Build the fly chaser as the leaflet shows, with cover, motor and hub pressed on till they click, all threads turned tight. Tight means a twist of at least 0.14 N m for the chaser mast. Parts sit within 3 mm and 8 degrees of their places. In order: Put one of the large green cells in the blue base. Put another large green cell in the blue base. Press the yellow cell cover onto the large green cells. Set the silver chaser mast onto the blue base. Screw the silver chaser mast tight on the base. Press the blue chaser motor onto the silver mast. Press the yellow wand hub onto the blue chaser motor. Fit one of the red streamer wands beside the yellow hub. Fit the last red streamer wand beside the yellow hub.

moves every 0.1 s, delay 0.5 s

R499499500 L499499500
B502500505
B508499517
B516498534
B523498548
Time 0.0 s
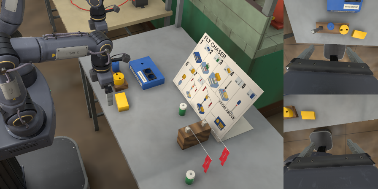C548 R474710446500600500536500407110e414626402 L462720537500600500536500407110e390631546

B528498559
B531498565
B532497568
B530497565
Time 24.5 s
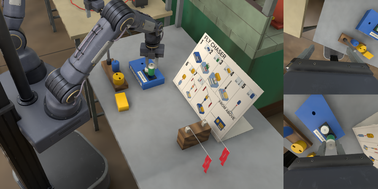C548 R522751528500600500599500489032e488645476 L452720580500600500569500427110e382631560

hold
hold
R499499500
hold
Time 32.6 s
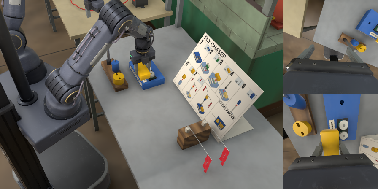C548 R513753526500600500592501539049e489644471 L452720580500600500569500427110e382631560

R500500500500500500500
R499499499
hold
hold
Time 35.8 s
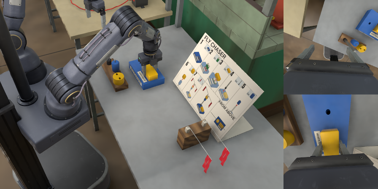C548 R520765533500600500591500541049e495654480 L452720580500600500569500428110e382631561

hold
hold
hold
hold
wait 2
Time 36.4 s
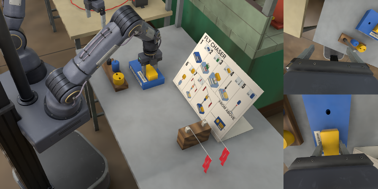C548 R520765533500600500591500541051e495653480 L452720580500600500569500427110e382631560

hold
R498488500 L488496503
R496477501 L476493507
R488470504501499500500 L463489512
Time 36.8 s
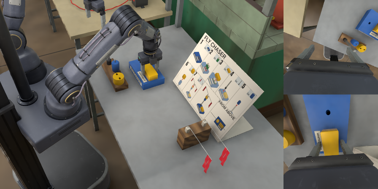C548 R520764533500600500591500541064e495653480 L452720580500600500569500427110e382631560

R480471507500498500476 L455487515
R472471511500498500500 L451486516
R466470514500497500500 L449485517
R462469516500497500500 L450485517
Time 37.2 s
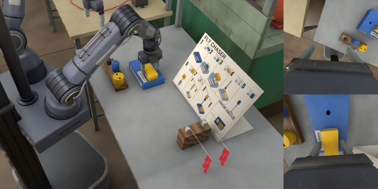C548 R519759534500600500591500541064e493651479 L447718582500600500569500428110e377629560

R459469517500496500500 L453486515
R458471517500496501500 L464490511
R457473518500496501500 L475493507
R456473519500496500500 L487495504
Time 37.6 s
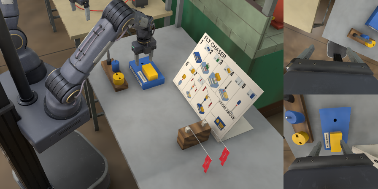C548 R508747538500600500590500545064e486644477 L427712589500600500569500427110e361627555

R456473518500496500500 L496498501
R457476517500497500500
R460481516500497501500
R468492512500497501500
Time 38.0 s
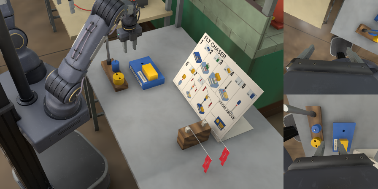C548 R490734546500600500587500550040e478638478 L411708594500600500569500427110e350626550

R478501508
R489503504500499500500
hold
R500500499
